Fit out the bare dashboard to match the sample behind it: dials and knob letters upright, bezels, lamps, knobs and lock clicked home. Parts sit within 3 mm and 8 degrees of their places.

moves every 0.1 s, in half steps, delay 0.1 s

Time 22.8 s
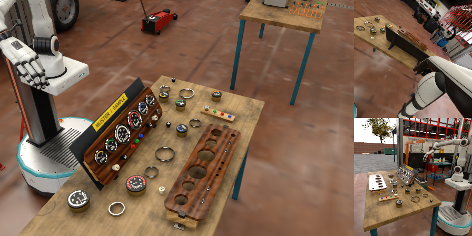C539 R346707575501600499588499452136t521485675i530648677m506649678r482650673l460647646e323636689

hold
E510509
E535532
E569562
E598588
E614602
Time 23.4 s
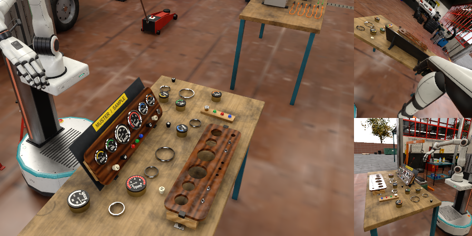C539 R346707575500600499588499452136t521485675i530648677m506649678r482650673l460647646e323636689

E612600
E591581
E556551
hold
hold
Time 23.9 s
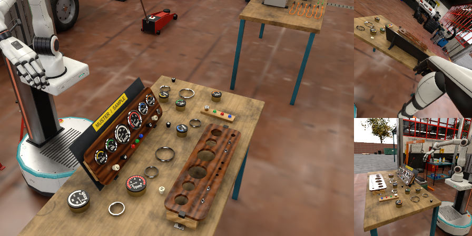C539 R346707575500600499588499452136t521485675i530648677m506649678r482650673l460647646e323636689

hold
hold
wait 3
B500502499
B501505497
R501498502 B501509495
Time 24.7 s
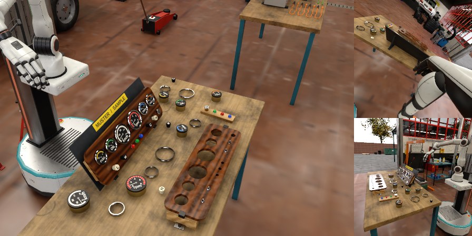C539 R346707575501600499587499451136t521485675i530648677m506649678r482650673l460647646e324636690

B501513494
B502517492
B503521490
B503524488
B503527486
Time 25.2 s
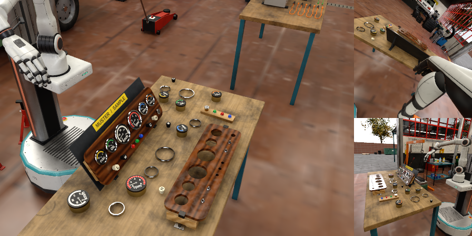C539 R348707582501600499586499449136t521485675i530648677m506649678r482650673l460647646e329636698

B503531484
B504535482
B505538481
B505541479
B505544477
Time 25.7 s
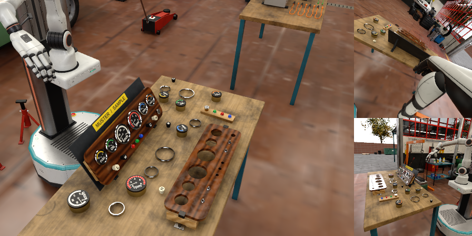C539 R351707594501600499582499443136t521485675i530648677m506649678r482650673l460647646e341636712

B506547476
B507550475
B507553473
B507554472
B507558470
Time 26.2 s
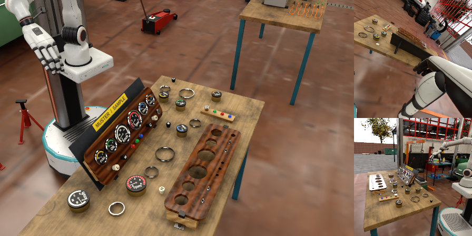C539 R358707613500600499576499435136t521485675i530648677m506649678r482650673l460647646e360636731

B508561469
B508561469
B508564468
B509566466
B509568465
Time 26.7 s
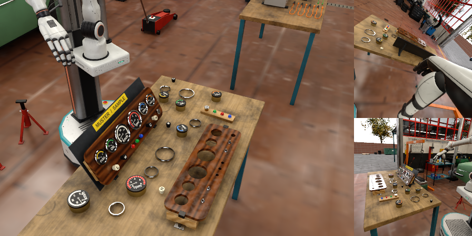C539 R368707635500600499568499427136t521485675i530648677m506649678r482650673l460647646e386636752

B509569465
B510570465
B510571464
B510573462
B510572463
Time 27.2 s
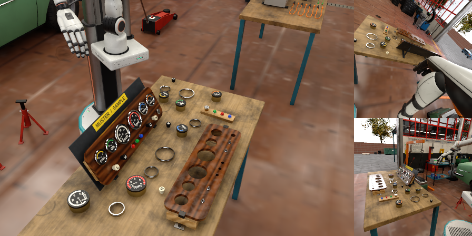C539 R384707658500600499557499418136t521484675i530648677m506649678r482650673l460647646e418636772

B510573463
B510573463
B510574462
B510574462
B510574462
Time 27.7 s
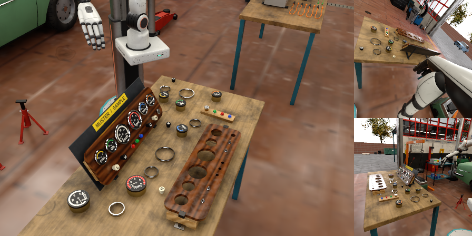C539 R404707680500600499544499410136t521484675i530648677m506649678r482650673l460647646e453636788

B511574462
B511573463
B510572463
B509571464
B509571464
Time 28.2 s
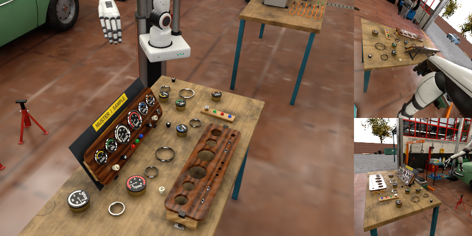C539 R426707698500600499531499405136t521484675i530648677m506649678r482650673l460647646e491636798

B509569465
B509567465
B509566466
B509563468
B508562469
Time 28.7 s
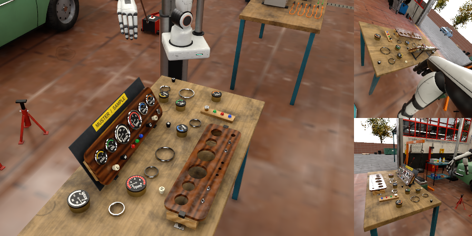C539 R449707712500600499518499402136t521484675i530648677m506649678r482650673l460647646e526636802

B508559470
B507557471
B507555472
B507552473
B507549475
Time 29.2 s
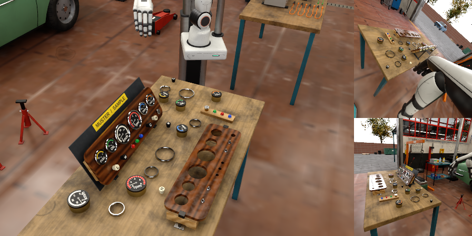C539 R470707721500600499507499400136t521484675i530648677m506649678r482650673l460647646e555636802

B506547476
B505543478
B505540479
B504536482
B504533483
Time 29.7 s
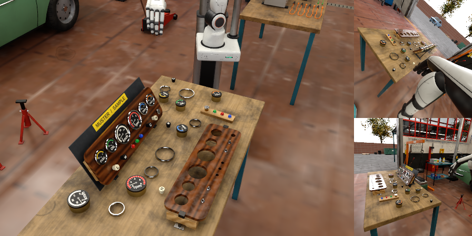C539 R486707727499600499498499400136t521484675i530648677m506649678r482650673l460647646e578636800

B504530485
B503527486
B502523488
B502519490
R500500500 B502516493
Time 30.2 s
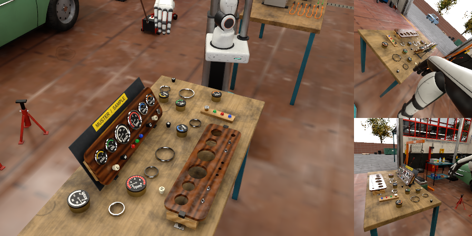C539 R496707730499600499493499400136t521484675i530648677m506649678r482650673l460647646e591636798

B501512494
B501508496
B501504498
hold
hold
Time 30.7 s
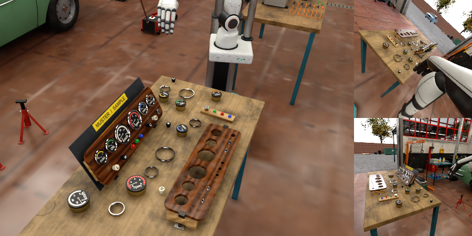C539 R500707730499600499491499400136t521484675i530648677m506649678r482650673l460647646e595636797

hold
hold
hold
B500502498
B501507495
B502512491
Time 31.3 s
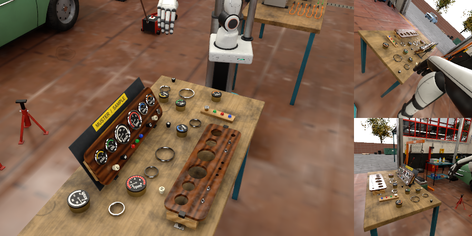C539 R500707730500600499491499400136t521484675i530648677m506649678r482650673l460647646e596636797

B503517488
B504522484
B505527480
B506532476
B507537473
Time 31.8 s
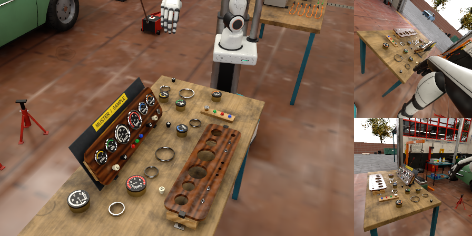C539 R506707733500600499485499401136t521484675i530648677m506649678r482650673l460647646e608636793

B508541469
B509545466
B510548464
B510552461
B511556458
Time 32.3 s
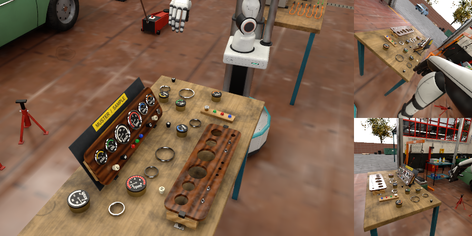C539 R521707737499600499472499404136t521484675i530648677m506649678r482650673l460647646e630636784

B512560455
B513561454
B514564452
B514566450
B514568449
